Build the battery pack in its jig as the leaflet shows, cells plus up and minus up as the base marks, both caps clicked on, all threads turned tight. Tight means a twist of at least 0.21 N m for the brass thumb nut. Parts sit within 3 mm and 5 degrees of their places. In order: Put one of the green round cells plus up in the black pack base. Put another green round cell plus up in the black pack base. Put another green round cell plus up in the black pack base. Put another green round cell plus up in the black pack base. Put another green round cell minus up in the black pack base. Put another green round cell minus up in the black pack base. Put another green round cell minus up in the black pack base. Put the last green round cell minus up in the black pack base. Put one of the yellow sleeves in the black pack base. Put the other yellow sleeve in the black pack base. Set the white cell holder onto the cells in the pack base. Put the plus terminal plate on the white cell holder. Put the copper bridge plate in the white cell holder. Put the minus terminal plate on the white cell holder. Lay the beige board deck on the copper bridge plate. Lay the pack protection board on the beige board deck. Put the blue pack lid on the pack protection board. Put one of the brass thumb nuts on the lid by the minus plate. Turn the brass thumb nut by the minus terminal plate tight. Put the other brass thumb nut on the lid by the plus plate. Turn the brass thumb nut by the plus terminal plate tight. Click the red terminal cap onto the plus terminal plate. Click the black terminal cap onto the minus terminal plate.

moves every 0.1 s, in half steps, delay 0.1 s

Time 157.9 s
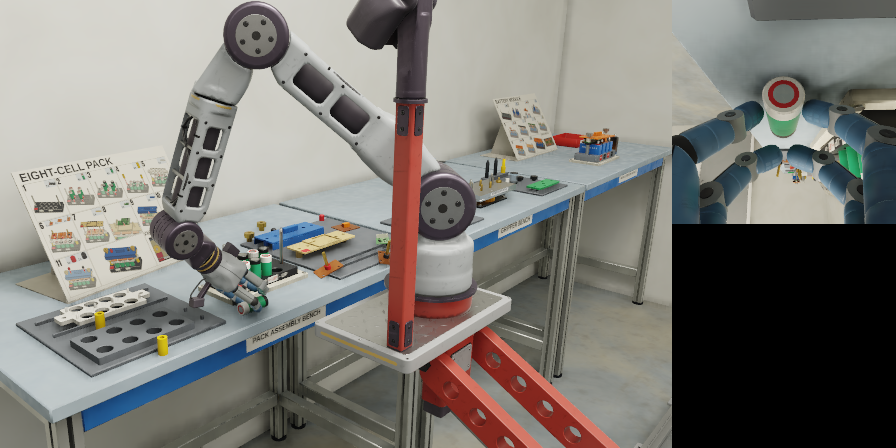C516 R457631565547571553425500566031t519476646i518523646m482512643r482488643e467500534

R501500501m500510503r500490503
R507500507493500507500t500501501i500500501r500494502
R516502516483502514500m500503501
R524504524473502524500r500498500
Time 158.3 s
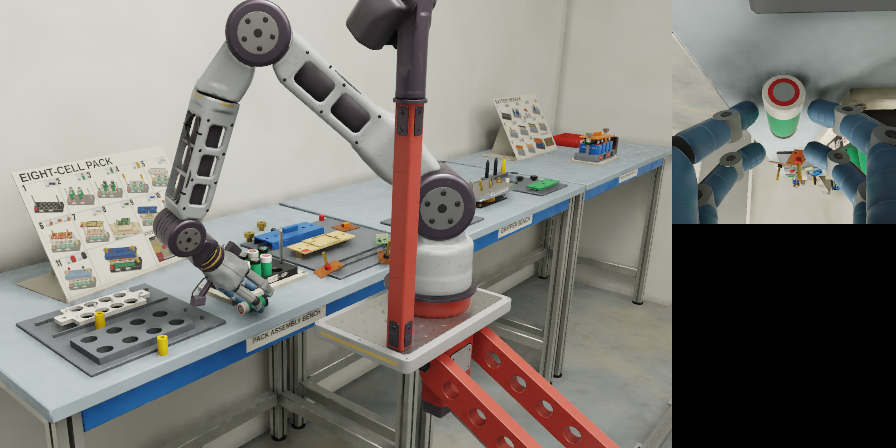C516 R458631566545574551425500566036t519474647i518526646m482524646r482476646e467499535

R527506527469502528500
R525504526473502524500m500501500r500499500
R517504520480502517500t500502500i500498500m500499500r500502500
R510502510489502508500t500506500i500495500m500495500r500505500
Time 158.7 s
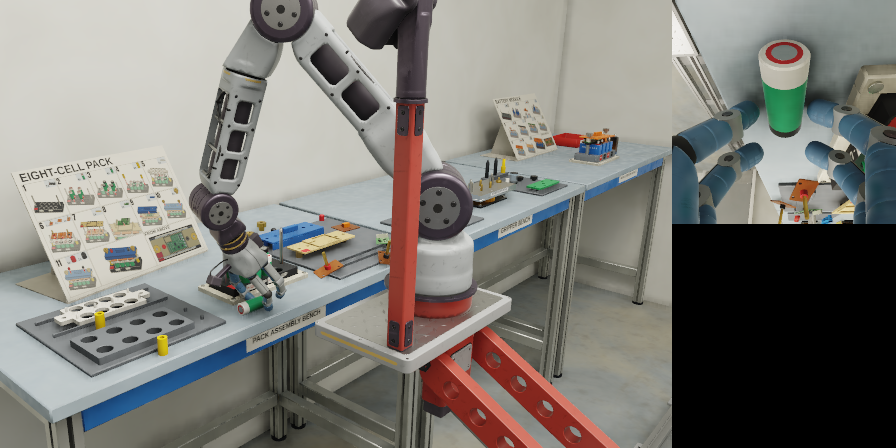C516 R463633571531588535426500568035t519474647i518525647m482525646r482475646e477490545

R503500503496500504500t500509500i500491500m500491500r500509500
Rt500506500i500495500m500490500r500506500
Rt500506500i500494500m500495500r500505500
Rt500502499i500497499m500499500r500501500
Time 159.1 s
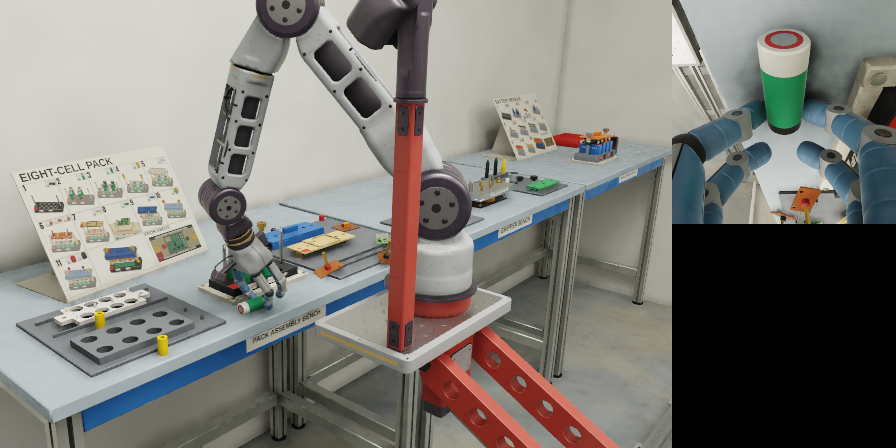C516 R464633571529590532426500568023t519481647i518520647m482516647r482482646e480488548

Rt500505498i500493497m500497498r500504498
Ri500493497
R500496500t500506499i500492498m500496499r500504499
R497482497
R492464491
